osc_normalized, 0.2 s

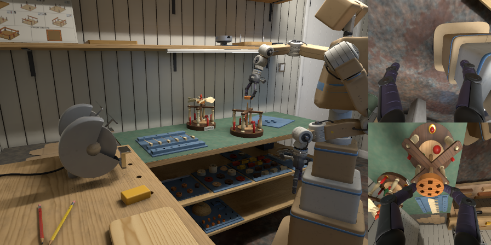R 523 -146 1032, 20 23 -95, -75 66 0, 51, tips 0 -33 146, 0 34 146. L 130 291 704, 0 0 -100, 0 -100 0, 126, tips 0 75 146, 0 -74 147. Base. Camera -5 1439 1263, 53 -81 -24, -84 -55 -1

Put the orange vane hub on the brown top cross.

[0.010, 0.030, 0.010, 0.000, 0.000, 0.000, 0.42, 0.000, 0.000, 0.000, 0.000, 0.000, 0.000, 0.000, 0.002, -0.001, 0.000, 0.000, 0.000, -1.00, 0.000, 0.000, 0.000, 0.000, 0.000, 0.000, 0.000, 0.000, 0.000]
